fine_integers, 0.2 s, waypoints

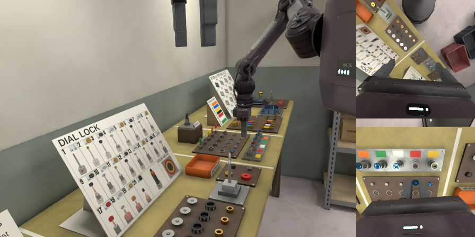R 82 -546 75, 0 0 -100, 63 78 0, 17. L 512 -5 476, 0 0 -100, 0 100 0, 110. Base. Camera 674 413 471, -28 -92 -27, -95 31 -6
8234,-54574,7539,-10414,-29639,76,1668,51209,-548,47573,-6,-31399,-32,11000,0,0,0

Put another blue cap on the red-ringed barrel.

6388,-52827,7281,-8389,-30268,69,0,51223,-553,47572,-5,-31398,-24,11000,-2,-20,-3
